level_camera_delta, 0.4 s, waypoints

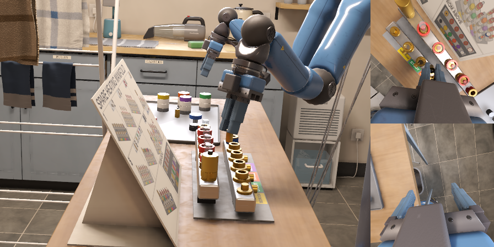R 94 385 2186, -34 94 0, 2 0 100, 94. L 117 343 1229, -23 95 -20, -65 0 76, 14. Base. Camera 1338, 1 27 96, 100 -5 0

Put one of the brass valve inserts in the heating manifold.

L517525419502484497486 B500500500
